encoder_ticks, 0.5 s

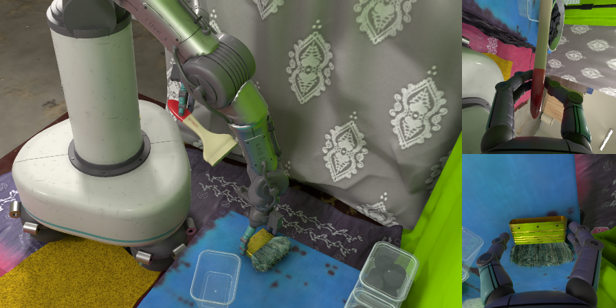R joints 52 35 40 45 -50 -19 -31, 257 -337 21, 0 -2 -100, 87 49 -1, 71, tips 0 -42 96, 8 40 97, -8 40 97. L joints 52 6 72 88 104 21 -63, 144 -154 208, -36 -79 -50, -22 -45 86, 7, tips 0 9 95, 8 -9 96, -8 -9 96. Torso joints 6. Camera 12 -887 780, 23 71 -67, 96 -26 5
2640,2445,2507,2563,1478,1827,1695,71,0,-42,96,8,40,97,-8,40,97,2635,2118,2869,3049,3234,2288,1330,7,0,9,95,8,-9,96,-8,-9,96,6

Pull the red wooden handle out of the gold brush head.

3037,2513,2138,3046,1374,2039,1924,80,0,-47,96,8,45,97,-8,45,97,2635,2118,2869,3049,3234,2287,1330,0,0,-18,73,8,16,80,-8,16,80,6
